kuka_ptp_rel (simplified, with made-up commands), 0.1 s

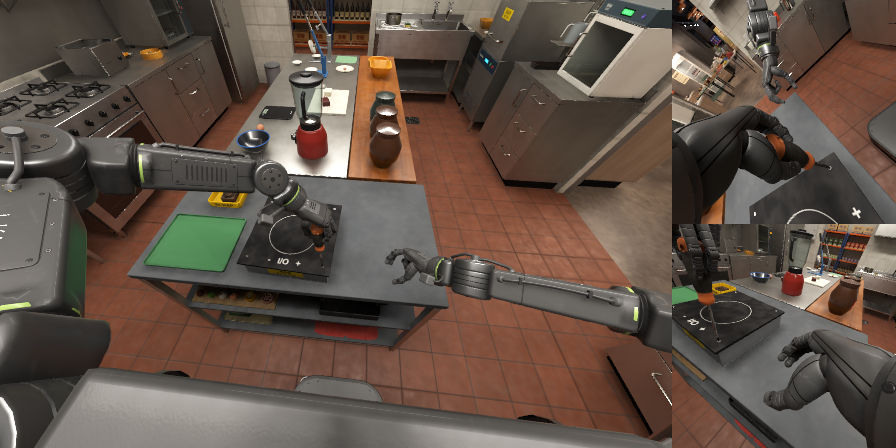R joints 64 63 -103 123 22 -26 93, 417 -117 173, -10 51 -85, 98 21 1, 44, tips 13 11 105, 20 68 105, 6 68 105, -8 34 55, -18 33 50. L joints 100 43 -119 106 118 -37 -46, 455 86 251, 0 2 -100, 0 100 2, 25, tips 12 -19 104, 20 -56 105, 4 -57 105, -9 -36 47, -18 -35 43. Torso joints 919. Base. Head 6 51. Camera 129 8 722, 62 6 -78, 10 -99 0

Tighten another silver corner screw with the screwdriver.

R: PTP_REL {A1 0.03, A2 0.00, A3 0.01, A4 0.07, A5 0.01, A6 -0.08, A7 0.01}
L: PTP_REL {A1 -1.18, A2 -1.88, A3 1.60, A4 -3.25, A5 1.81, A6 -5.79, A7 -6.87}
L: GRIP(10.2)
